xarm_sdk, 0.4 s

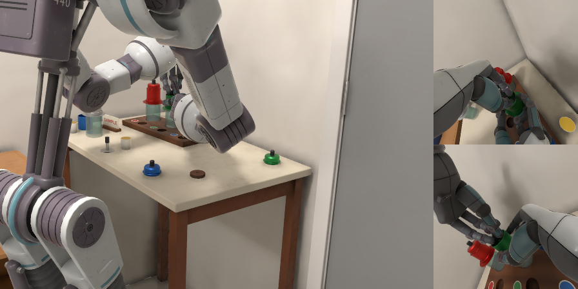R 826 321 114, 33 91 -25, 94 -35 0, 30, tips 22 22 153, 23 89 155, 9 56 79. L 826 328 159, 0 0 -100, -34 -94 0, 5, tips 21 -44 154, 34 -68 156, 9 -70 155. Base. Camera -803 -813 581, 82 48 -30, 51 -86 4
right.set_servo_cartesian([825.8, 321.5, 113.8, -178.9, -75.7, 68.7])
right.set_gripper_position(217)
right.move_thumb(22.3, 21.8, 153.1)
right.move_index(22.6, 89.1, 154.6)
right.move_middle(8.7, 55.9, 78.7)
left.set_servo_cartesian([826.1, 328.0, 159.1, -180.0, 0.1, -20.1])
left.set_gripper_position(37)
left.move_thumb(21.3, -43.7, 153.9)
left.move_index(33.9, -68.0, 155.6)
left.move_middle(8.8, -70.4, 154.7)
base.move(0.0, 0.0, 0.0)

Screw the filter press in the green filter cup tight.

right.set_servo_cartesian([826.2, 321.4, 111.3, -178.8, -75.6, 68.6])
right.set_gripper_position(108)
right.move_thumb(20.7, 35.8, 151.1)
right.move_index(24.0, 75.7, 152.2)
right.move_middle(8.7, 56.0, 78.7)
left.set_servo_cartesian([825.9, 327.9, 157.2, -180.0, 0.2, -38.4])
left.set_gripper_position(0)
left.move_thumb(22.3, -56.4, 150.3)
left.move_index(32.8, -64.3, 152.8)
left.move_middle(8.8, -65.8, 152.8)
base.move(0.0, -0.1, 0.0)
